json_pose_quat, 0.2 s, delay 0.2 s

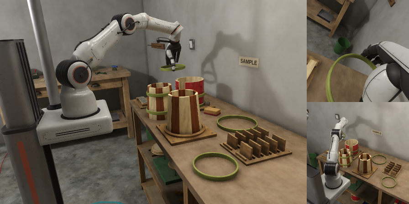R 687 494 243, 2 0 -100, 20 98 1, 136, tips 22 -30 167, 30 165 168, 6 166 168, -18 162 165, -40 154 141. Base. Camera 126 -1004 494, 25 92 -30, 96 -29 -8
{"arm": {"position": [0.687, 0.494, 0.243], "rotation": [0.009, 0.099, 0.995, 0.003], "gripper": 0.136, "thumb": [0.022, -0.030, 0.167], "index": [0.030, 0.165, 0.168], "middle": [0.006, 0.166, 0.168], "ring": [-0.018, 0.162, 0.165], "little": [-0.040, 0.154, 0.141]}, "base": [0.000, 0.000, 0.000]}

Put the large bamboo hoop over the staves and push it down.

{"arm": {"position": [0.663, 0.405, 0.246], "rotation": [0.002, 0.020, 1.000, -0.001], "thumb": [0.019, -0.020, 0.170], "index": [0.029, 0.152, 0.172], "middle": [0.007, 0.158, 0.170], "ring": [-0.016, 0.157, 0.167]}}
